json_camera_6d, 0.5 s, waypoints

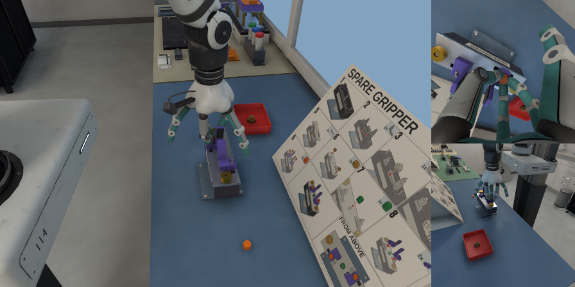R -12 -17 700, 0 77 64, 26 -62 74, 11, tips 0 -12 146, 88 -29 145, 9 11 147, -7 12 146, -90 -29 145. Camera 548, 0 -77 -64
{"arm": {"position": [-0.012, -0.017, 0.700], "rotation": [-0.964, -0.167, 0.205, 0.265, -0.617, 0.741], "gripper": 0.011, "thumb": [0.000, -0.012, 0.146], "index": [0.088, -0.029, 0.145], "middle": [0.009, 0.011, 0.147], "ring": [-0.007, 0.012, 0.146], "little": [-0.090, -0.029, 0.145]}}

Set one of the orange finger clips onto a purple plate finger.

{"arm": {"position": [-0.012, -0.016, 0.700], "rotation": [-0.964, -0.167, 0.205, 0.265, -0.616, 0.742], "gripper": 0.022, "thumb": [0.000, -0.020, 0.146], "index": [0.092, -0.030, 0.143], "middle": [0.013, 0.017, 0.147], "ring": [-0.011, 0.017, 0.147], "little": [-0.094, -0.030, 0.143]}}
